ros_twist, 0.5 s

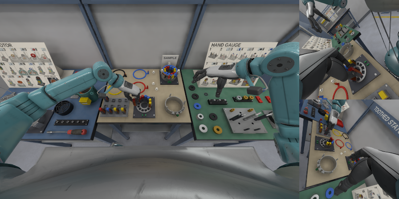R 388 -254 252, 0 0 -100, 71 71 0, 96, tips 15 -12 123, 21 106 124, 4 106 125. L 395 85 132, 0 0 -100, 1 100 0, 3, tips 15 -33 125, 16 -57 126, 7 -45 63. Base. Camera 110 0 612, 51 0 -86, 0 -100 0

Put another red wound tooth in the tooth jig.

right_twist: {linear: {x: 0.000, y: 0.000, z: 0.000}, angular: {x: 0.00, y: 0.00, z: 0.00}}
right_gripper: {position: 0.096}
right_thumb: {thumb_x: 0.000, thumb_y: 0.000, thumb_z: 0.000}
right_index: {index_x: 0.000, index_y: 0.000, index_z: 0.000}
right_middle: {middle_x: 0.000, middle_y: 0.000, middle_z: 0.000}
left_twist: {linear: {x: -0.020, y: -0.147, z: -0.043}, angular: {x: 0.00, y: 0.01, z: -1.29}}
left_gripper: {position: 0.000}
left_thumb: {thumb_x: 0.000, thumb_y: 0.000, thumb_z: 0.000}
left_index: {index_x: 0.000, index_y: 0.000, index_z: 0.000}
left_middle: {middle_x: 0.000, middle_y: 0.000, middle_z: 0.000}
cmd_vel: {linear: {x: 0.000, y: 0.000}, angular: {z: 0.000}}
